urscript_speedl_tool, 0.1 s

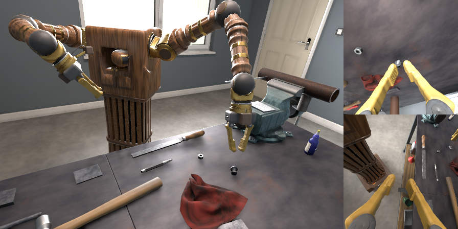R -253 261 669, 57 78 26, 41 0 -91, 28. L 245 383 544, 4 96 -29, 99 0 14, 15. Camera 457, 3 45 89, 100 -6 0

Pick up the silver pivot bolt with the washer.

speedl(in_tool([0.000, 0.000, 0.000, 0.00, 0.00, 0.00]), a=5) # right
rq_move(183) # right
speedl(in_tool([0.005, 0.000, 0.043, 0.30, -0.09, 0.85]), a=5) # left
rq_move(217) # left
